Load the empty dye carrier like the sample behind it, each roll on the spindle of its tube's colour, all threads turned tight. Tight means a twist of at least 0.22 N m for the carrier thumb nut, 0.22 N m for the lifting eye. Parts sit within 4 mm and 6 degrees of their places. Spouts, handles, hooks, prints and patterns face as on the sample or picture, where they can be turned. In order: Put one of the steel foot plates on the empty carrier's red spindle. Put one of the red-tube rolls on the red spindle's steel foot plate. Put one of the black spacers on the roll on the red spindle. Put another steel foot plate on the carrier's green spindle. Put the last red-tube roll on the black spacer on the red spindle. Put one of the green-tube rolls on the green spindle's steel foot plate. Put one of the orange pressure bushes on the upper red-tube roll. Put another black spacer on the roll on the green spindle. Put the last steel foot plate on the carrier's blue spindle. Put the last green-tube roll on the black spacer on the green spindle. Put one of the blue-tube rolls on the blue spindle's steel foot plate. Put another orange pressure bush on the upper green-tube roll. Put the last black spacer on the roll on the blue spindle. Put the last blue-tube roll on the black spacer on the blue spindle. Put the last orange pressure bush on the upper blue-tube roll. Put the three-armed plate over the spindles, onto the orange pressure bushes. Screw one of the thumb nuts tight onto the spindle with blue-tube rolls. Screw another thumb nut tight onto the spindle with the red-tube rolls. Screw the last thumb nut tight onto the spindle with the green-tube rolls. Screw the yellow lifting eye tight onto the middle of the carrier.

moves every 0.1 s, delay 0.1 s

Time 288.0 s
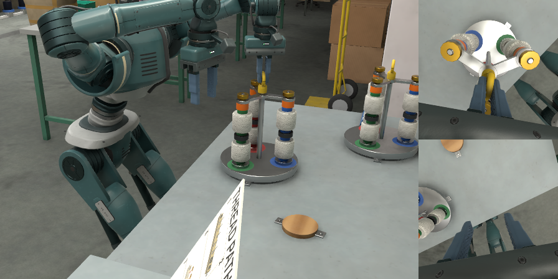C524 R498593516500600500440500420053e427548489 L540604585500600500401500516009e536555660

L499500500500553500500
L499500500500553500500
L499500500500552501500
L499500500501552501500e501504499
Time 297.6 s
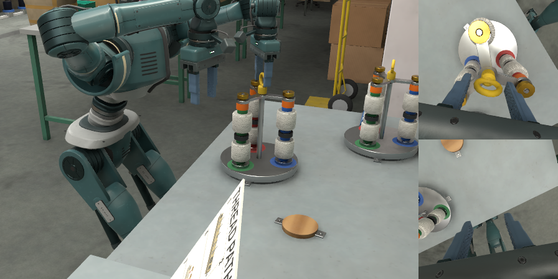C524 R497593516500600500440500420053e427548489 L540604585501600500454500589057e537559659

L500500500499448500500
L500500500500448500500
L500499500500449500500
L500500500500448500500e496490501
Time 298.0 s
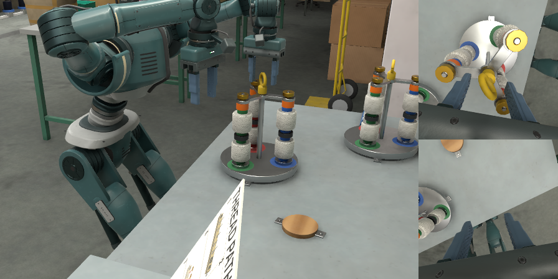C524 R497593516500600500440500420053e428548489 L540604585500600500405500531057e536556660

L500500500500448500500
L500500500500448500500
L500500500500448500500
L500500500500448500500
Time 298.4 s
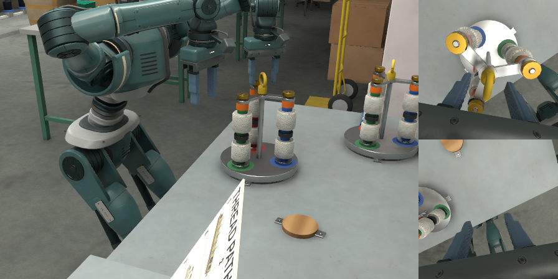C524 R497593516500600500440500420053e427548489 L540604585500600500411500454057e535552660

L500500500500449500500e494487500
L500500500500449499500
L500499500500448499500
L500500500500448500500
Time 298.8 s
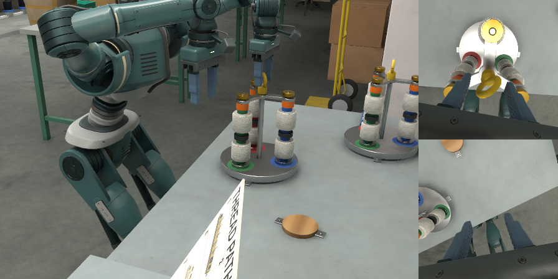C524 R497593516500600500440500420053e427548489 L540604585501600500469501405057e532547660

L500500500499448500500
L500500500500448500500
L500500500500448500500
L500500500500448500500
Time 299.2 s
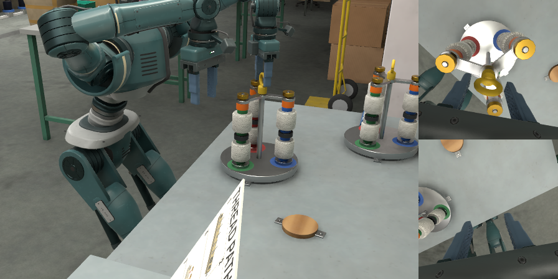C524 R497593516500600500440500420053e427548489 L540604585500600500545500411057e530543659

L500500500500449500500
L500500500500450500460e490485496
L500500500500456500460
L499500500500468500460
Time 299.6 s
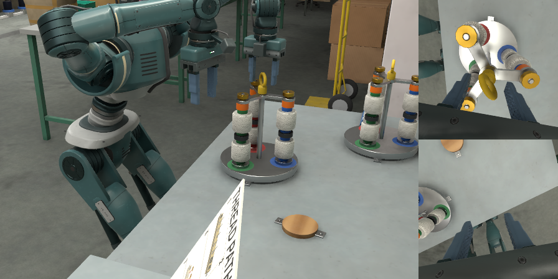C524 R498593516500600500440500420053e428548489 L540605585500600500594500466053e526537658

L500500500500494500460
L500500500500521500461
L500500500500539500500
L500500500500548500500
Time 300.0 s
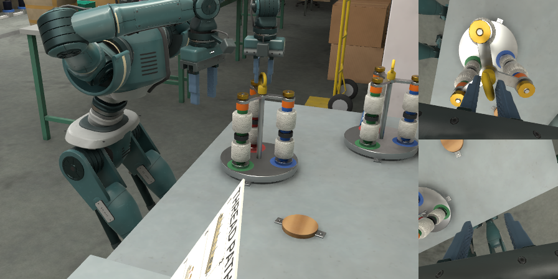C524 R498593516500600500440500420053e427548489 L540604585500600500593500463018e527539658

L500500500500552500500
L500500500500552500500
L500500500500552500500
L500500500500552500500
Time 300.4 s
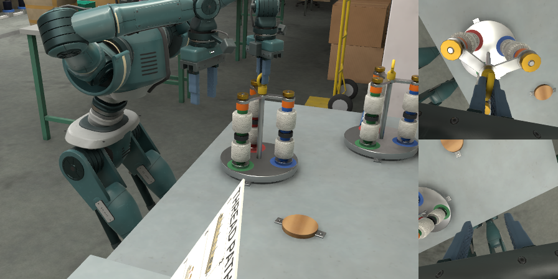C524 R497593516500600500440500420053e427548489 L540605585500600500541500409009e531545660

L500500500500552500500
L500500500500552500500
L500500500500552500500e504508500
L500500500500552500500
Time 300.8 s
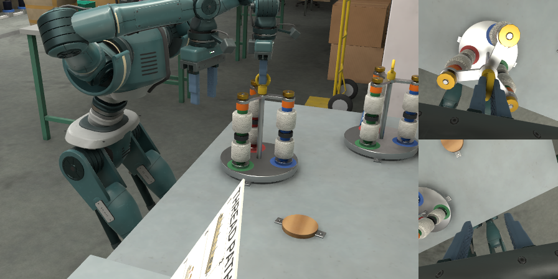C524 R497593516500600500440500420053e427548489 L540605585501600500464500407009e533549660

L500500500501552500500
L500500500501552500500
L500500500500552501500
L500500499500552501500
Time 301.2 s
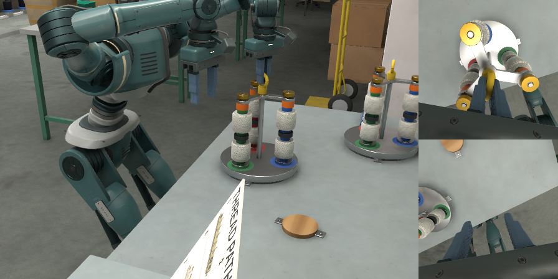C524 R497593516500600500440500420053e427548489 L540605585501600500409501459009e535554660

L500500500500552500500
L500500499500552500500e502506499
L499500499500552500500
L499500499500552500500
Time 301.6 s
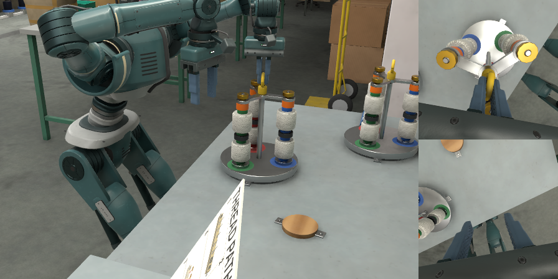C524 R497593516500600500440500420053e427548489 L540605585501600500406501535009e537557660

L499500500500552500500
L499500500501552500500
L499500500501553500500
L499500500500552500500e501503498
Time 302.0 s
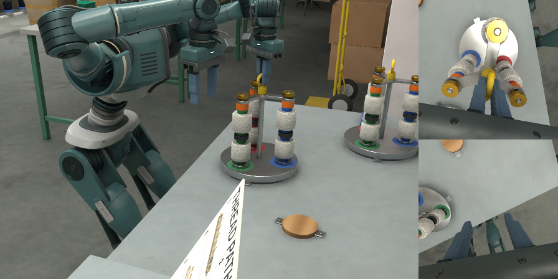C524 R498593516500600500440500420053e427548489 L540605585501600500459500591009e538561659

L499500500500552501500
L499500500500552501500
L499500500500552500500
L499500500501552500500
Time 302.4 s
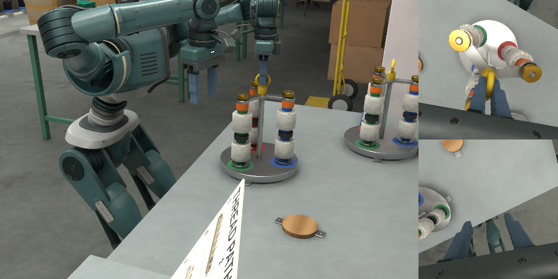C524 R498593516500600500440500420053e427548489 L540605585500600500535500594009e539564659

L499500500501552500500
L499500500500551500500
L499500500500544500500
L499500500500535500500
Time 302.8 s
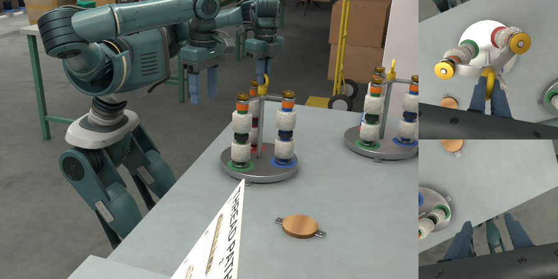C524 R498593516500600500440500420053e427548489 L540605585501600500590500544009e539567658

L499500500500520500500
hold
hold
L499500500500486500540e499495501
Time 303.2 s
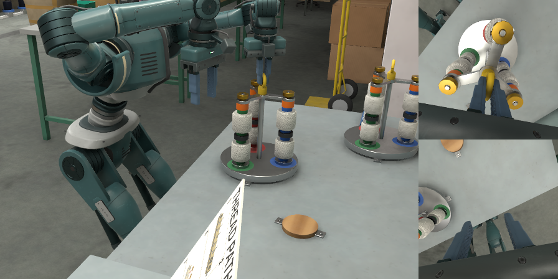C524 R498593516500600500440500420053e427548489 L540605585501600500598499520009e539567658

L499500500500471500540
L500500501500459500540
L501500500500452500533
L501500500500449500500
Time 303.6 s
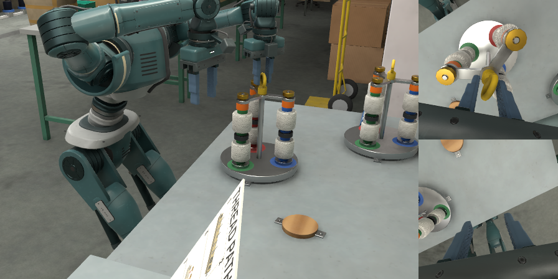C524 R497593516500600500440500420053e427548489 L540605585501600500578500562038e539565658

L500500500500448500500
L500500500500449500500
L500500500500448500500e498492502
L500500500500448500500
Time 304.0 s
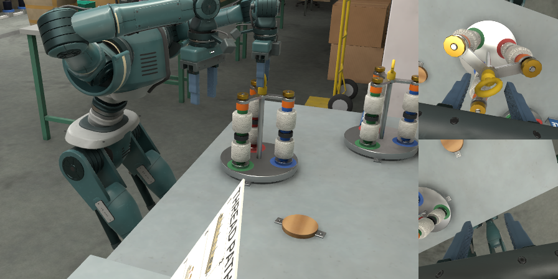C524 R497593516500600500440500420053e427548489 L540605585500600500512500599057e538562659

L500499500500448500500
L500500500500448499500
L500500500500448499500e497491502
L500500500499449500500
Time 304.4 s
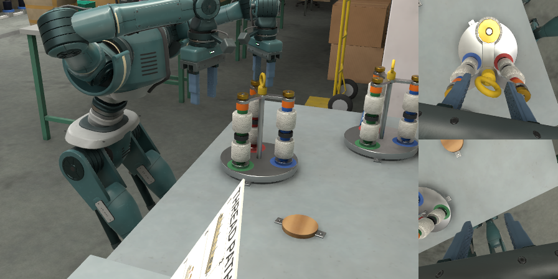C524 R498593516500600500440500420053e427548489 L540605585501600501438500579057e537559659

L500500500499448500500
L500500500500449500500
L500500500500448500500
L500500500500448500500e496489501
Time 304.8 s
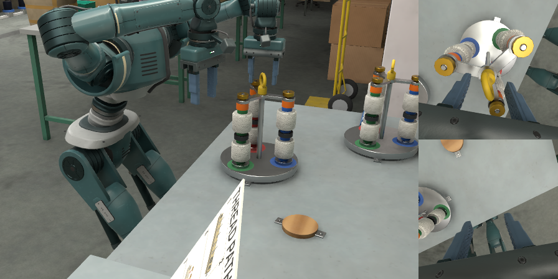C524 R497593516500600500440500420053e427548489 L540605585500600500401500513057e536556660

L500500500500448500500
L500500500500448500500
L500500500500448500500
L500500500500448499500
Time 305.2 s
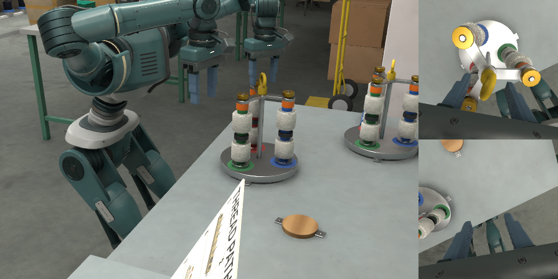C524 R497593516500600500440500420053e427548489 L540605585500600500421500439057e535552660

L500499500500449499500
L500500500500449500500e494488500
L500500500500448500500
L500500500500448500500
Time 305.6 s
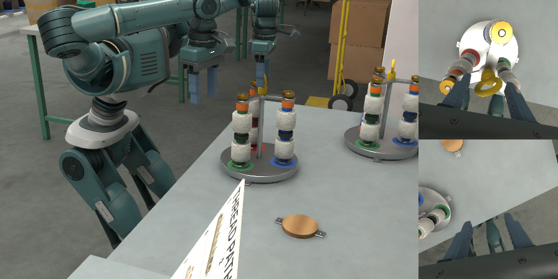C524 R497593516500600500440500420053e427548489 L540605585500600500487500401057e532547660

L500500500500448500500
L500499500500448500500
L500500500500449500500
L500500500500449500500e491486498
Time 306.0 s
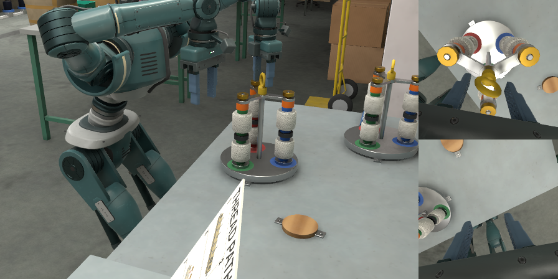C524 R497593516500600500440500420053e427548489 L540605585500600500561500421057e530543659

L500500500500450500460
L500500500500456499460
L500500500500468500460
L500500500500494500460
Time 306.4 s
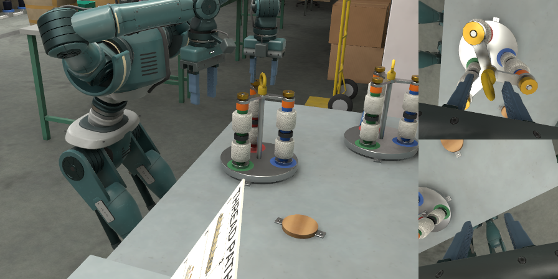C524 R497593516500600500440500420053e427548489 L540605585500600500597500477039e526538658

L500500500500520500465
L500500500500537500500
L500500500500546500500
L500500500500550500500
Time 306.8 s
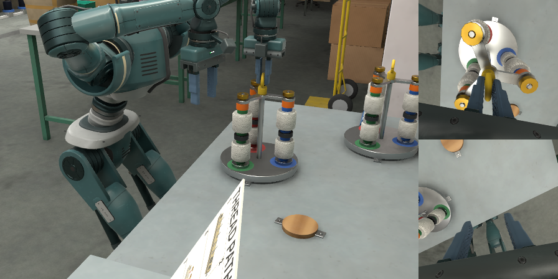C524 R498593516500600500440500420053e427548489 L540605585500600500585500447009e529541659

L500500500500551500500
L500500500500550500500
L500500500500550500500
L500500500500550500500
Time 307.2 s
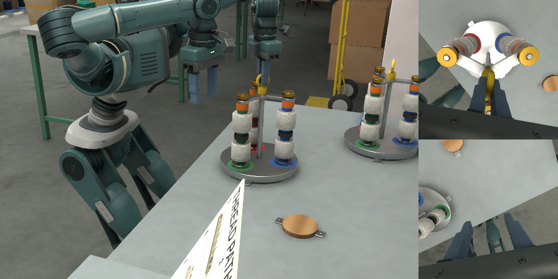C524 R497593516500600500440500420053e427548489 L540605585501600500534500406009e531545660

L500500500500550500500e504508500
L500500500500551501500
L500500500501550500500
L500500500500550500500
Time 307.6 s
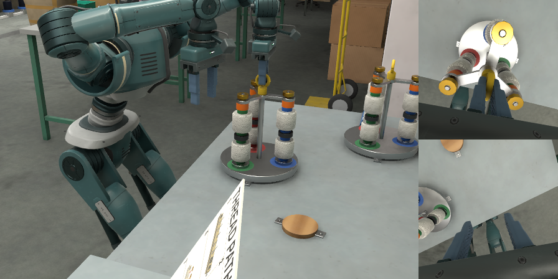C524 R497593516500600500440500420053e427548489 L540605585500600500451500413009e534551660

L500500500500550500500
L500500500500550500500
L500500500500550500500e503506499
L500500500500550500500
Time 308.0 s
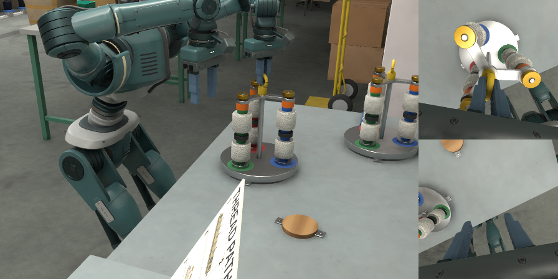C524 R498593516500600500440500420053e427548489 L540605585501600500405501470009e536555660

L499500500501549500500
L499500500501542500500
L499500500501533501500
L499500500500519501500
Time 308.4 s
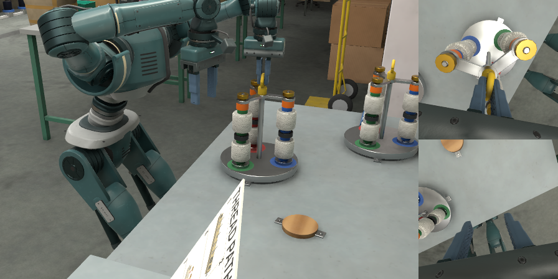C524 R498593516500600500440500420053e428548489 L540605585501600500407501536009e537558660

L499500500500508500500
hold
hold
L499500500500501500500
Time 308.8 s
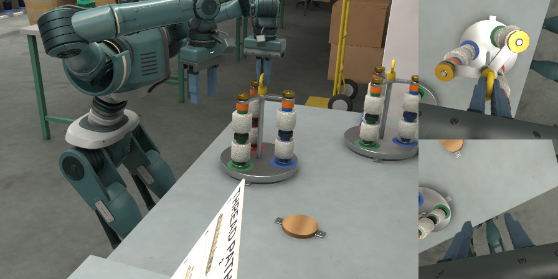C524 R498593516500600500440500420053e427548489 L540605585501600500411500545009e537558660

L499500500500502500500
L499500500500509500500
L499500500500515500500
L499500500500512500500
hold
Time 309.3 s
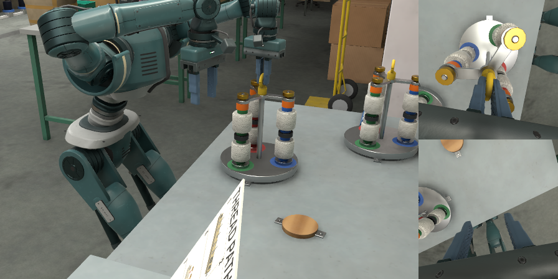C524 R498593516500600500440500420053e427548489 L540605585501600500417501555010e537559660

hold
hold
hold
L499500500500502500529
hold
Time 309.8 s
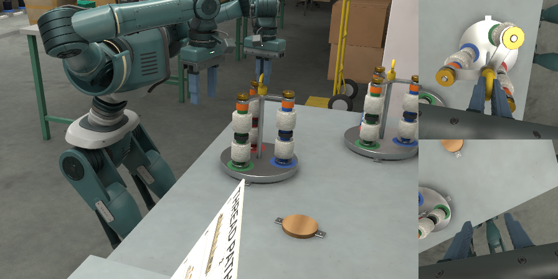C524 R498593516500600500440500420053e427548489 L540605585501600500418500557015e537559660

L500500500
hold
hold
hold
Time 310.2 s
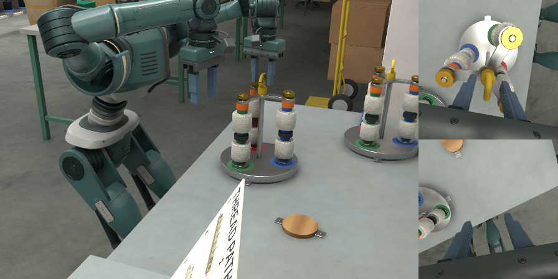C524 R497593516500600500440500420053e427548489 L540605585501600500419501558040e537559660

L501499500
L500493500
L500484501
L500475504
L501470509
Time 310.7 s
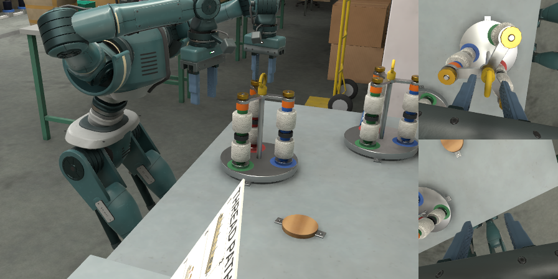C524 R497593516500600500440500420053e427548489 L540600585501600500419501558040e536556660

L505478523
L507490538e498496535
L509498547
L509500549
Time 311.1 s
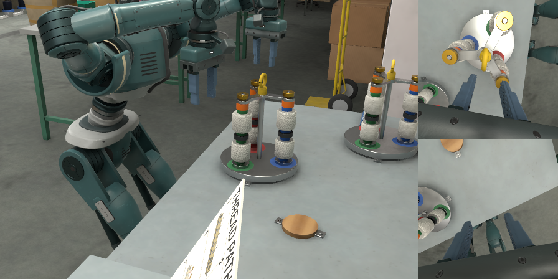C524 R498594516500600500440500420053e427548489 L542592598501600500419501558040e535554673

L509500549
L509500550
L509501550
L509501550
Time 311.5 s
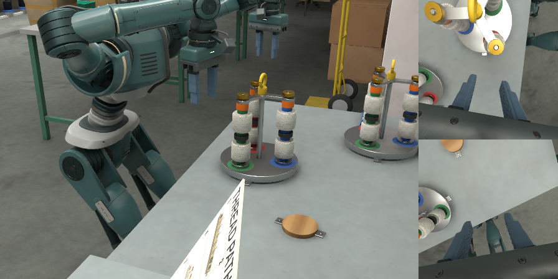C524 R497593516500600500440500420053e427548489 L546593619501600500419501558040e532559693

L509500549e484508539
L509500549e482509537
L509500549e481511534
L509500549e480512532
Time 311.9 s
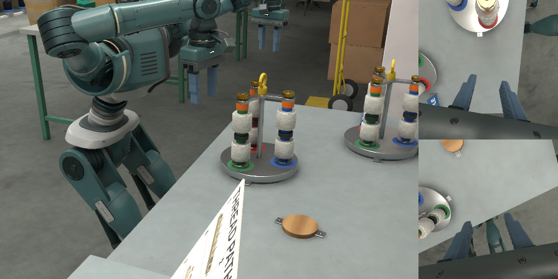C524 R497593516500600500440500420053e427548489 L550593641501600500419501558040e524564710

L508500548e480510528
L508501545
L506501533
L504500521
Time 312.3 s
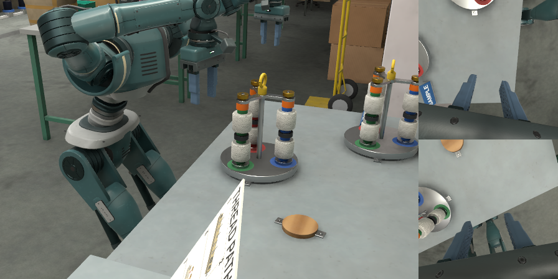C524 R497593516500600500440500420053e427548489 L554593661501600500419501558040e516568720

L502500510
L501500503
hold
hold
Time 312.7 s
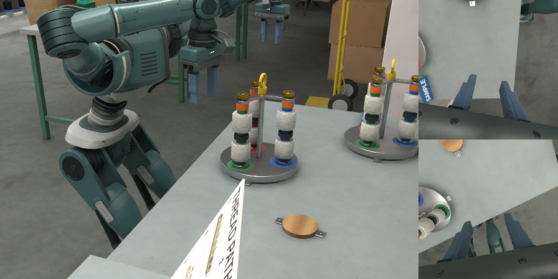C524 R497593516500600500440500420053e427548489 L555593665501600500419501558040e515569721

L499494494
L497490487
L495491472e511487485
L493496457500499500500e514480478
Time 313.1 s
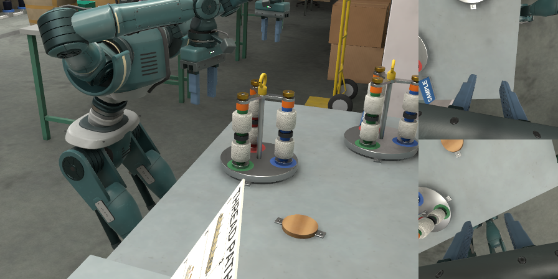C524 R497593516500600500440500420053e428548489 L553590659501600500419501558040e518566718

L491499449500498501500
R500500500 L490499448500498500500
L490500448500498500500
L490500447499498500500
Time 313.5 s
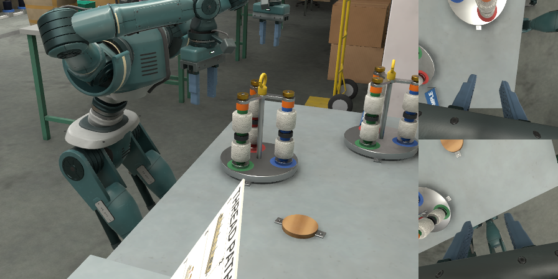C524 R497593516500600500440500420053e427548489 L550590639501600501417500556040e524560708

L491500448499498500500e514485461
L491500448500498500500
L490500447500498500500
L490500447
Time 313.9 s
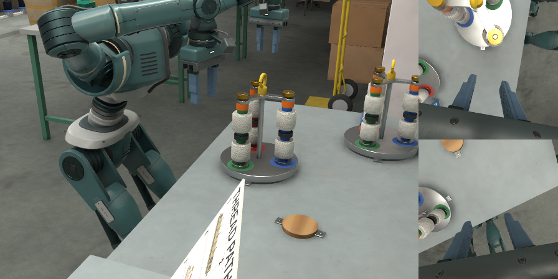C524 R497593516500600500440500420053e428548489 L545590613500600501415500553040e532552684

L491500448499499500500
L491501450499498500500
L492508454e500495459
L493516462500498499500
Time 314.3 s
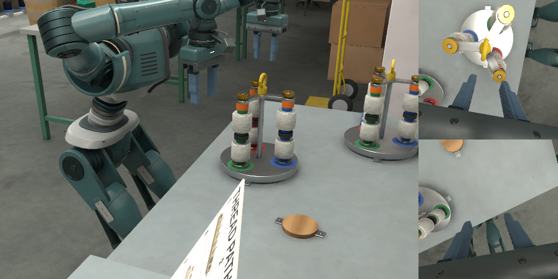C524 R497593516500600500440500420053e428548489 L541591591500600501414500551040e534550664

L496525477500498499500
L499532491499498500500
L500528499
L500518501500499500500
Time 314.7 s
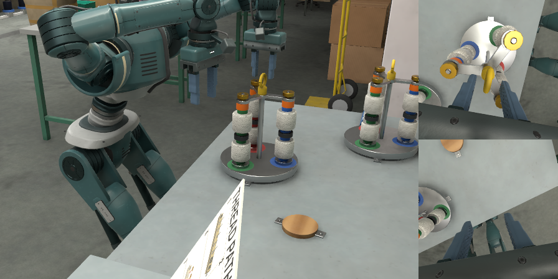C524 R498593516500600500440500420053e428548489 L540603585500600500413500549040e535554660

L500509500500499500500
hold
hold
hold
L500499500500499500460
